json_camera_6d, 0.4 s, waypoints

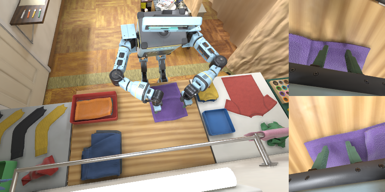R 85 107 1084, -1 50 87, -19 -85 49, 44. L 315 64 1113, -1 49 87, 19 86 -48, 44. Base. Camera 1835, 2 -43 -90
{"right": {"position": [0.085, 0.107, 1.084], "rotation": [-0.982, 0.161, -0.101, -0.190, -0.852, 0.489], "gripper": 0.044}, "left": {"position": [0.315, 0.064, 1.113], "rotation": [0.981, -0.164, 0.105, 0.194, 0.856, -0.480], "gripper": 0.044}, "base": [0.000, 0.000, 0.000]}

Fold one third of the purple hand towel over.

{"right": {"position": [0.090, 0.122, 1.069], "rotation": [-0.982, 0.163, -0.098, -0.190, -0.863, 0.467], "gripper": 0.044}, "left": {"position": [0.319, 0.077, 1.099], "rotation": [0.981, -0.163, 0.110, 0.196, 0.863, -0.465], "gripper": 0.044}, "base": [0.000, 0.000, 0.000]}
